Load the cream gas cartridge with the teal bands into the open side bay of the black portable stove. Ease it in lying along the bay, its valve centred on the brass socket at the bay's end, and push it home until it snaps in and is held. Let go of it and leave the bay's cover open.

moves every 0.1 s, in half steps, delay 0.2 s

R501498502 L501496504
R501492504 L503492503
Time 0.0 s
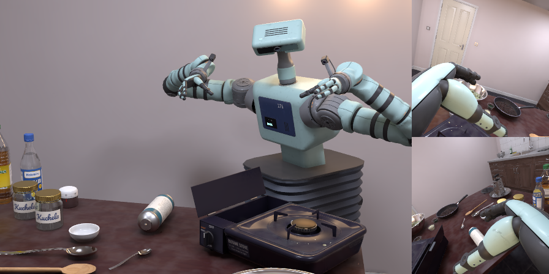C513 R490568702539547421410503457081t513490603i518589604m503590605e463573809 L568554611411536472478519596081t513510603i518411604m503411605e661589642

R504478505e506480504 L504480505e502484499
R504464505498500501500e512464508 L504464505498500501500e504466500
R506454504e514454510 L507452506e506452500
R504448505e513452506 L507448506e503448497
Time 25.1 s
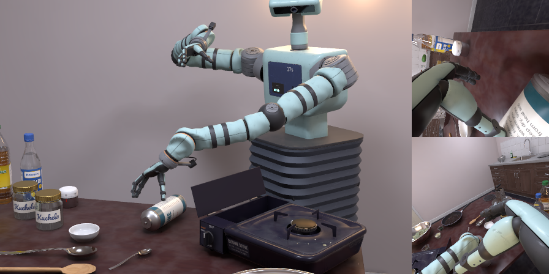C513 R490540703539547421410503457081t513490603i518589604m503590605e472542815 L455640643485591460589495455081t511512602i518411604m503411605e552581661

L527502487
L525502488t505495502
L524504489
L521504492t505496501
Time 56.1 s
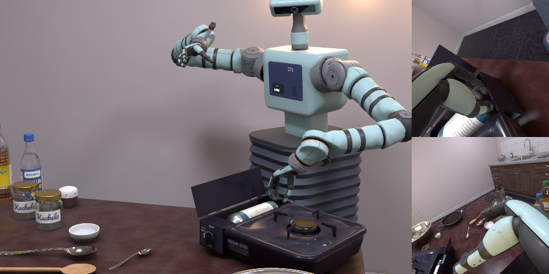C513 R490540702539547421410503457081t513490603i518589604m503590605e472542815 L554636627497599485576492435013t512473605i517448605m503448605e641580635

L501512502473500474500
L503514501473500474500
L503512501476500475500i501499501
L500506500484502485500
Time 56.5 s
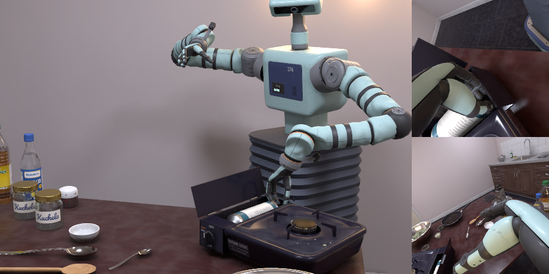C513 R490540702539547421410503457081t513490603i518589604m503590605e472542814 L554638626514594468573469439013t512473605i517448605m503448605e634577631

L497500497
L495502493
L492500490
hold
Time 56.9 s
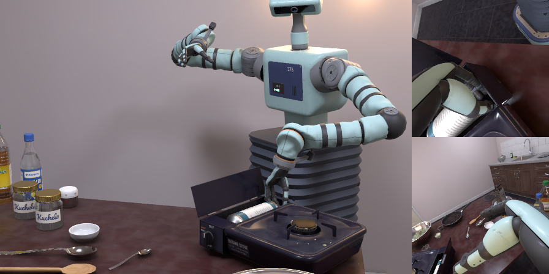C513 R490540703539547421410503457081t513490603i518589604m503590605e472542815 L553639625520590462570460441013t512473605i518448606m504448605e630578630

L497498499
hold
hold
L497496499m499500501
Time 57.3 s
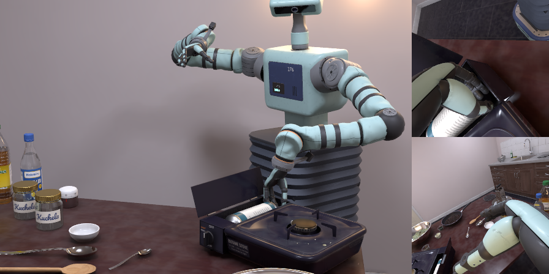C513 R490540702539547421410503457081t513490603i518589604m503590605e472542815 L552639624520590462570460441013t512473605i518448606m504448605e629578630

L497496497
L497498497
Li499500499
Lm499498500
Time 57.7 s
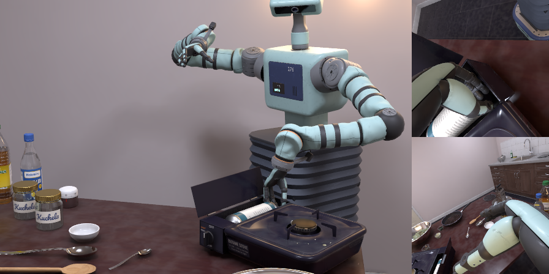C513 R490540703539547421410503457081t513490603i518589604m503590605e472542814 L552639623520590462569460440013t512473605i518448606m504449605e629578630

hold
hold
L496494495
L496492495
L496490495m499498501
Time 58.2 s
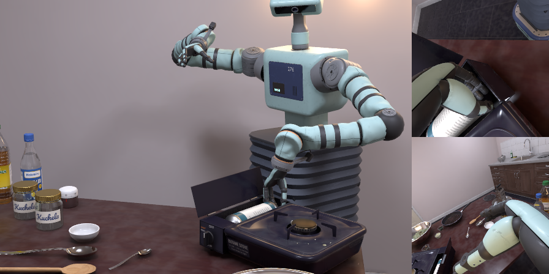C513 R490540703539547421410503457081t513490603i518589604m503590605e472542814 L552639623520590462569460440013t512473605i517448605m504449605e629578630

L496488495
L496486495
L497486497
L498490494m498499500
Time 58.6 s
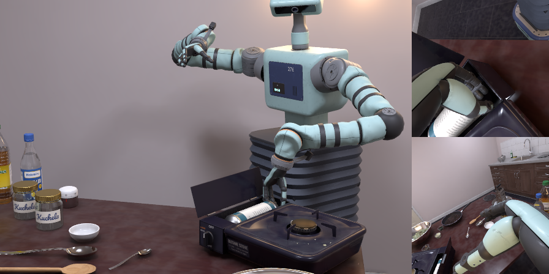C513 R490540703539547421410503457081t513490603i518589604m503590605e472542814 L551637623520590462569460440013t512473605i517448605m504447606e628577629

L502494493
L503496492
L503496492
L503496490t500503500
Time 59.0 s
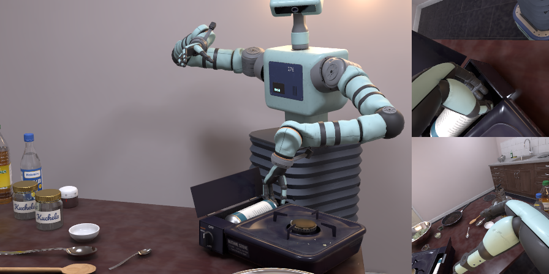C513 R490540703539547421410503457081t513490603i518589604m503590605e472542814 L552636623520590462569460440012t513472604i517448605m503448605e629576629

L503496490t500504501
L500498496t500506501
L496500500t500508502
L493502503t500509502
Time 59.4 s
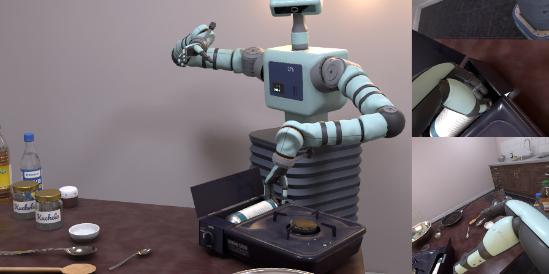C513 R490540703539547421410503457081t513490603i518589604m503590605e472542814 L552636622520590462569460440008t513468603i517448605m503448605e629576629

L493502505
L497504503t500506501
L501504502m499500501
L503502503
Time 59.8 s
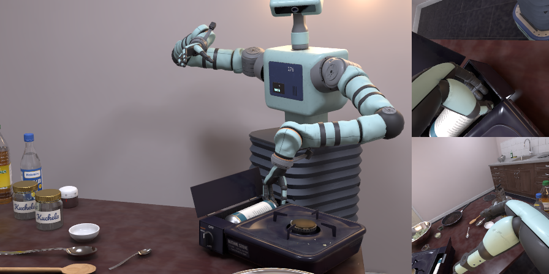C513 R490540703539547421410503457081t513490603i518589604m503590605e472542814 L551638623520590462569460440016t513475605i517448605m503447605e628577629

L507498506t499502500
L510492509m500500499
L512486510t500500501
L509488507m501500499
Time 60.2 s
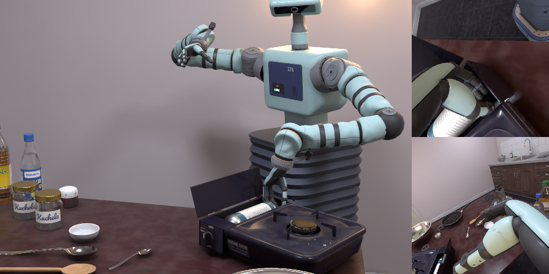C513 R490540702539547421410503457081t513490603i518589604m503590605e472542814 L552638624520590462570460441017t513477605i517448605m502447606e630577630

Lt500497499m501501500
Lt501491497i500504499m501502499
Lt500498499i501500500m501500500
hold
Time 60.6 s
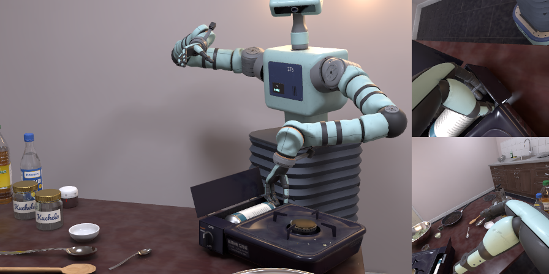C513 R490540702539547421410503457081t513490603i518589604m503590605e472542815 L553637625520590462570460441015t513475605i517448605m503448605e631576629

L501502497511506507500i501499501m500499501
L500508494522512513500
L499508492523514517500
L496506491519514516500
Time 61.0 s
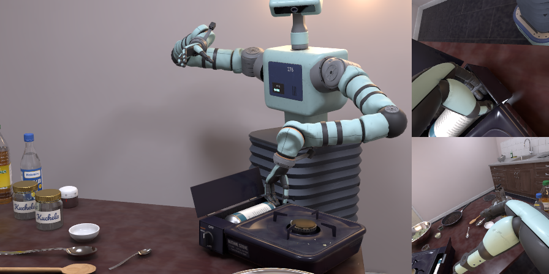C513 R490540702539547421410503457081t513490603i518589604m503590605e472542815 L553637624516593467569466437013t513474604i518448605m504448605e632577630

L494502489
L492502490
L495500491
L498496494497500497500t499504501
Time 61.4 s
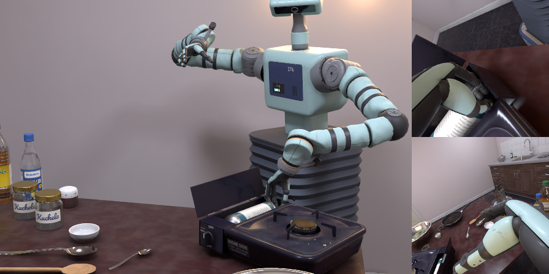C513 R490540703539547421410503457081t513490603i518589604m503590605e472542815 L551639623505597476567479429011t514471604i518448606m504448605e632579631

L498492494493500494500t499504501
L498488494490500491500t499504501
L499486496488500490500t499504501
L497486497487500488500t499504501m499501499
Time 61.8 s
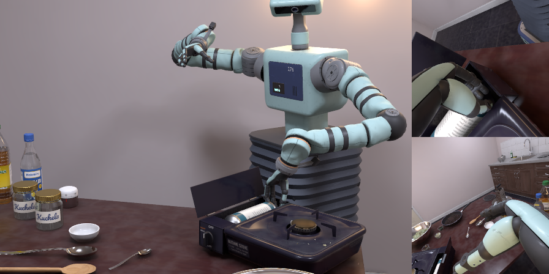C513 R490540703539547421410503457081t513490603i518589604m503590605e472542814 L551638622509596474566475429012t513472604i518448606m504447606e630578630

L499488496487500488500t499505501
L500492496487498488500
L500492496487498488500t500505501m498500500
L500492496488500492500t500506501
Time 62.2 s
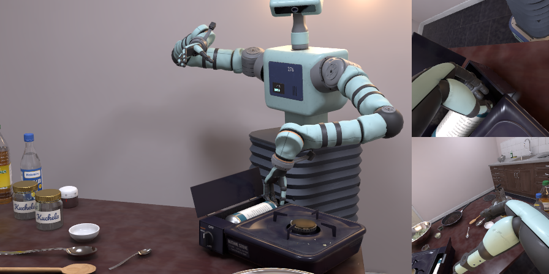C513 R490540703539547421410503457081t513490603i518589604m503590605e472542814 L551636622518592464562461432011t512471604i518448606m504448605e627576628

L500494496492500495500m498501500
L500496494t501507502
L500496494498498501500t501508502
hold
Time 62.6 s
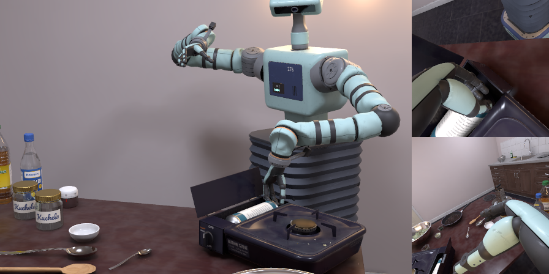C513 R490540703539547421410503457081t513490603i518589604m503590605e472542814 L552636622523589460559455434011t512471604i518448606m503448605e625575628

Lt501508501
L498496494501498502500t501509501
L497494497501498504500t502509501m499500500
L497494499502498506500
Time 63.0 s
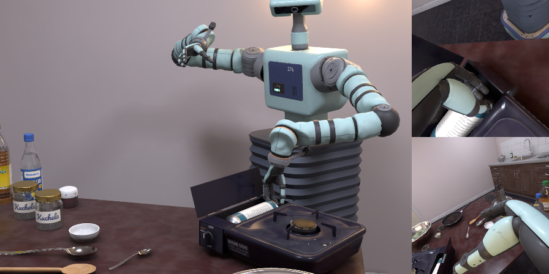C513 R490540703539547421410503457081t513490603i518589604m503590605e472542814 L551636622522589460560455434011t512472604i518448606m503448605e625575628

L497494499504498505500
L496494500504500505500
L496496500t501505501
L497498499501498504500t500503501m499498501
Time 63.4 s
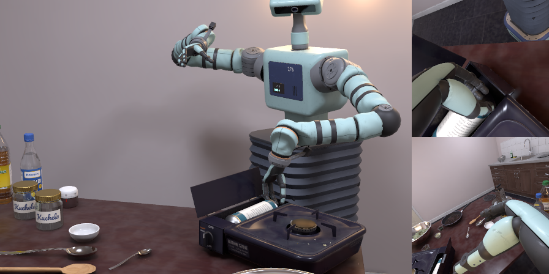C513 R490540703539547421410503457081t513490603i518589604m503590605e472542814 L551635623519591464561460432016t513477605i518448606m503450604e626575628

L497498499501498504500t500502501
L497496499501498504500t500500501m500498501
L497496499501498504500t500499500
Lt500498500
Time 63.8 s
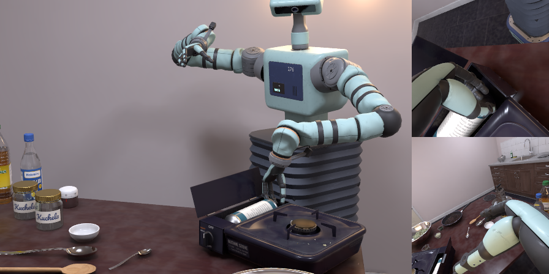C513 R490540703539547421410503457081t513490603i518589604m503590605e472542814 L550635623517592465562463431017t513478606i518448606m503449605e626575628

Lt500497499
Lt499496499m499497501
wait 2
L497498499501500502500m499497501
L498500501501500504500
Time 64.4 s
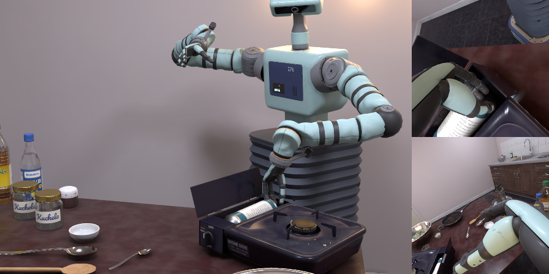C513 R490540703539547421410503457081t513490603i518589604m503590605e472542814 L550635623517593466563463431013t513474605i518448606m503449605e627575628

L498500501501500504500
L498502501501500504500m499496502e502512506
L501504502
L501504502501498502500
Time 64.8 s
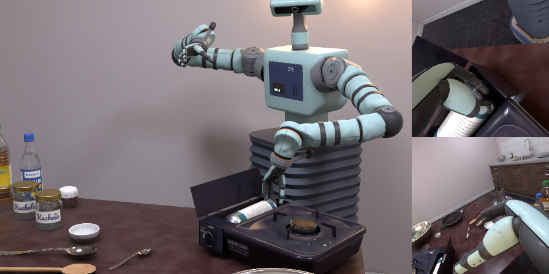C513 R490540703539547421410503457081t513490603i518589604m503590605e472542814 L550636623515593467563466431013t512474605i518448606m503449605e628577629

L501502504503498503500
L503500503503500503500
L508494505506496511500
L512488510513490517500m500499500
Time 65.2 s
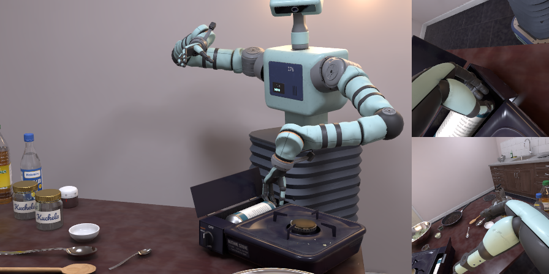C513 R490540702539547421410503457081t513490603i518589604m503590605e472542815 L551637624513594469564469430014t512474605i518448606m503446606e629578630

L512490508509492514500m501501499
L506494504504496505500m501502499
Lm501502499
L501498502500500500500
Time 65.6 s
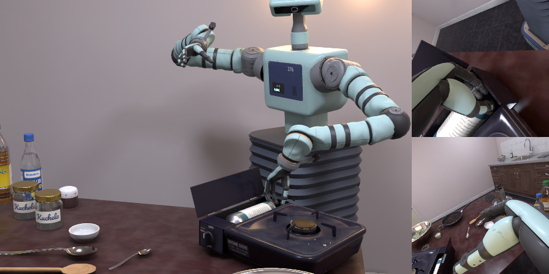C513 R490540702539547421410503457081t513490603i518589604m503590605e472542815 L552636625506597476570479432014t512474605i518448606m503446606e634577631

hold
Lm500501500
L495502504501500502500
L489510504504500505500
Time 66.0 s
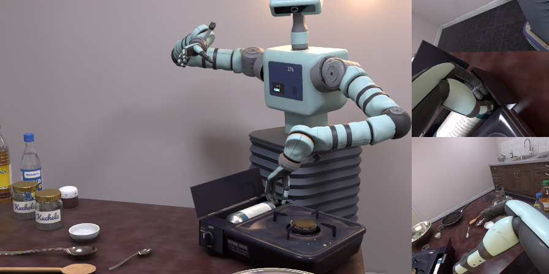C513 R490540702539547421410503457081t513490603i518589604m503590605e472542815 L552636625506597476570479432013t512474605i518448606m504447605e635577631

L487510499504500505500
L488504496
L492498497
L497492497
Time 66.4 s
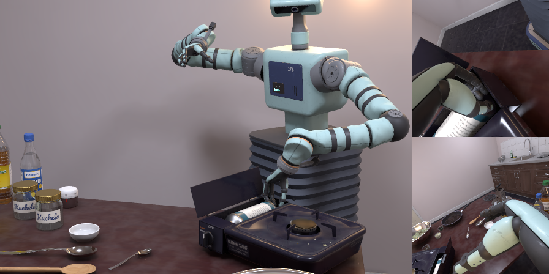C513 R490540702539547421410503457081t513490603i518589604m503590605e472542815 L550639625503598479571483431013t512474605i518448606m504448605e632580632

L502492495
L506494493501500502500
L505498496m499499500
L504500499
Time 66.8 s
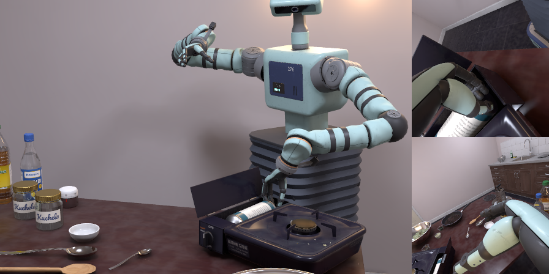C513 R490540703539547421410503457081t513490603i518589604m503590605e472542815 L550638624503598479571483431013t512474605i518448606m504448605e633579632

L503500503
L505498507501498502500
L509492507507500506500
L512484508510500509500
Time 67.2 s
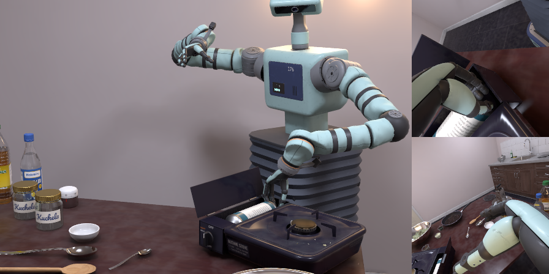C513 R490540702539547421410503457081t513490603i518589604m503590605e472542815 L550638625502598479571484431013t512474605i518448606m503448605e634580632

L509486507507500508500
hold
hold
hold
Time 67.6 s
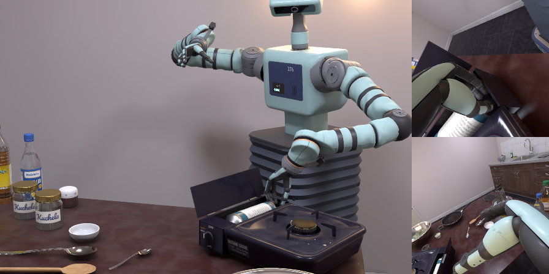C513 R490540702539547421410503457081t513490603i518589604m503590605e472542815 L552637626497599484571491431013t512474605i518448606m503447605e637579633

hold
hold
L503496503
hold
L503498501
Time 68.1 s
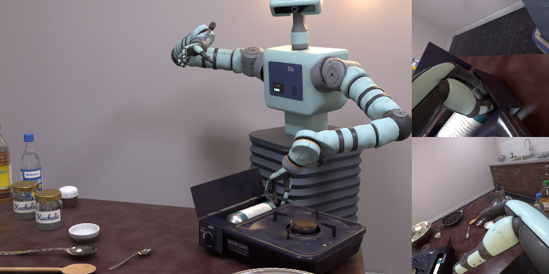C513 R490540702539547421410503457081t513490603i518589604m503590605e472542815 L552637626497599484571491431013t512474605i518448606m503447605e637579633

hold
Li499500499
L501496504
L499480503503500503500
L493462503507500508500i500499500
L478458493508500510500
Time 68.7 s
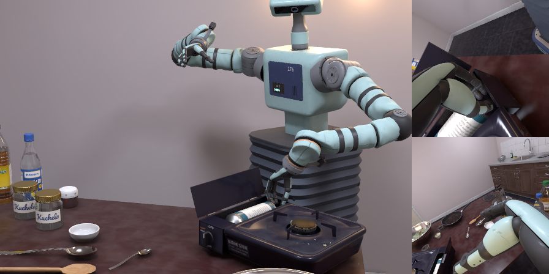C513 R490540702539547421410503457081t513490603i518589604m503590605e472542815 L552634626495599486572494431013t512474605i517448605m503447605e637578633

L462464480507500508500i501500501
L445476463
L434486450
L434492446
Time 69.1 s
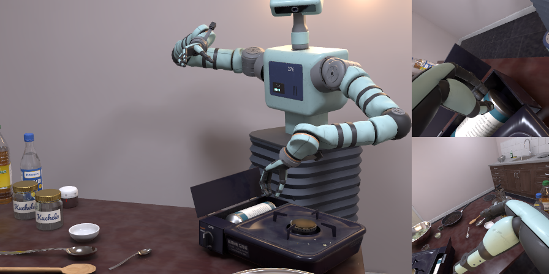C513 R490540702539547421410503457081t513490603i518589604m503590605e472542815 L544629621491599491572500430014t512474605i518448605m503447605e631578631

L441496446
L448500449
L456502457
L466510468
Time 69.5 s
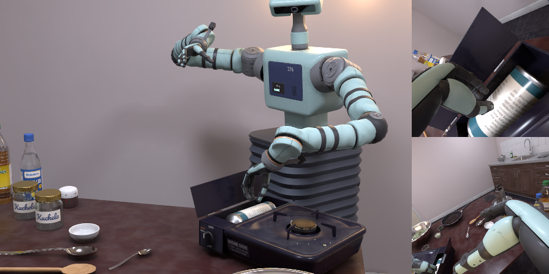C513 R490540702539547421410503457081t513490603i518589604m503590605e472542815 L530628609491599491572500430013t512474605i518448606m503447605e613580629

L479516478
L489516489
L497514497
L501512502
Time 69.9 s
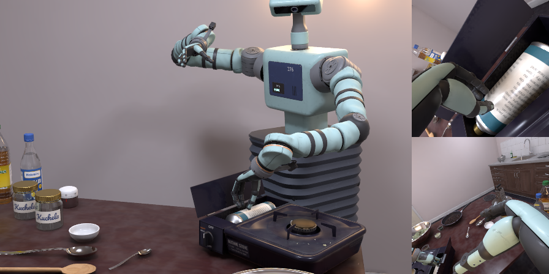C513 R490540702539547421410503457081t513490603i518589604m503590605e472542815 L525632603491599491572500430013t512474605i518448606m503447605e603581630

L503512503
L503518503
L504524500
L504524499i500497501
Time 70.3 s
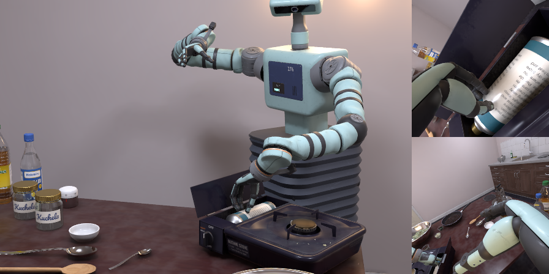C513 R490540703539547421410503457081t513490603i518589604m503590605e472542815 L524633604490599490572501431013t512474605i517450605m503447605e603582630

L506524498t501499500
Li501496501
Li501495501
hold
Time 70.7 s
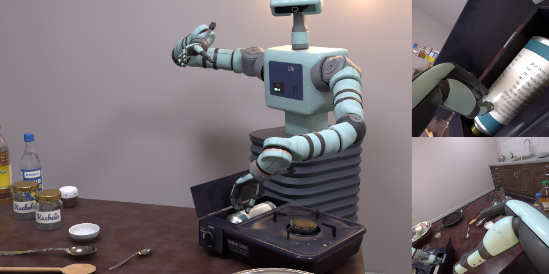C513 R490540703539547421410503457081t513490603i518589604m503590605e472542814 L524634604490599490572500431013t512474605i517450604m503447605e602583630

Li501495502
Lt502501499i501493502m500498500
L506504500t502508499i502486502m500493500
L506480500t502515499i502477501m500487500
L511452502497500503500t500518500i501473499m500484500
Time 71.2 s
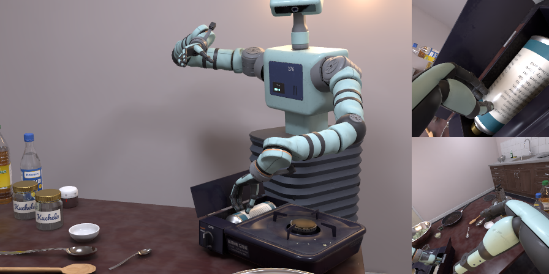C513 R490540703539547421410503457081t513490603i518589604m503590605e472542814 L525634603490599490572500431014t513474604i517449604m503446605e602582630

L521434509491500510500t499512500i499489499
L528426513488500513500i499500500
L533424513486500514500i499506500
L535422512485500516500
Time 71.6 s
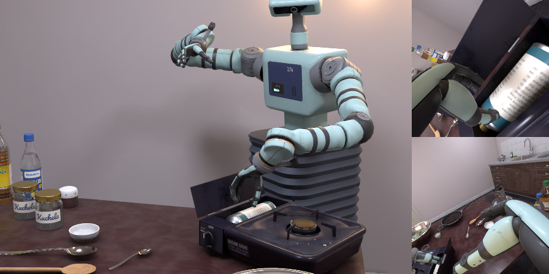C513 R490540702539547421410503457081t513490603i518589604m503590605e472542815 L527624604487598486572500431052t513491604i518424605m503430605e613578628

L533422513483500517500t500500501
L523446510490502512500
L510478505
hold
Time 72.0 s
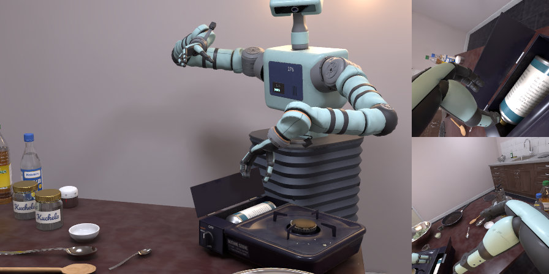C513 R490540702539547421410503457081t513490603i518589604m503590605e472542815 L534608606476593473572499431051t513493604i518429605m503429605e627572627

L499496503500500500500
hold
hold
hold
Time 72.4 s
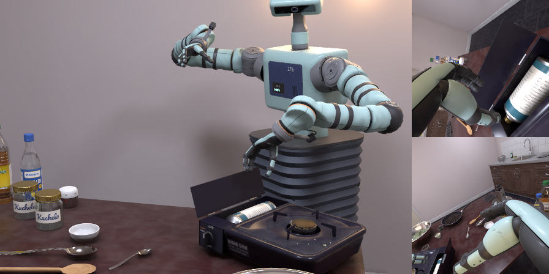C513 R490540702539547421410503457081t513490603i518589604m503590605e472542815 L534607606474593474572500430051t513492605i518429605m503429605e627572627

hold
hold
L501498502
hold
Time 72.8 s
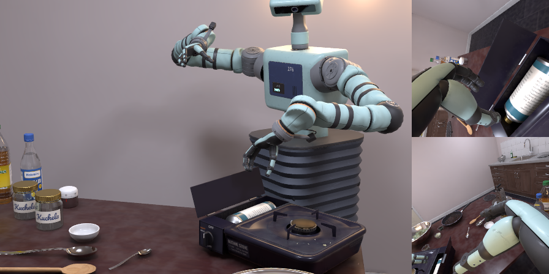C513 R490540702539547421410503457081t513490603i518589604m503590605e472542815 L534607606474593474572500430051t513492605i518429605m503429605e627572627

hold
hold
hold
hold
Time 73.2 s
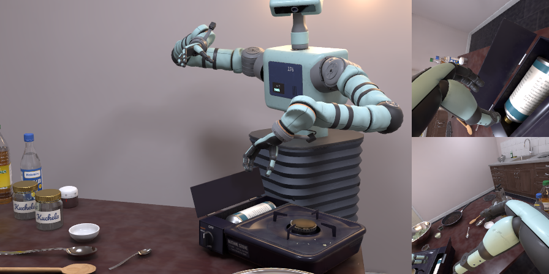C513 R490540702539547421410503457081t513490603i518589604m503590605e472542815 L534607606474593474572500430051t513492605i518429605m503429605e627572627

done
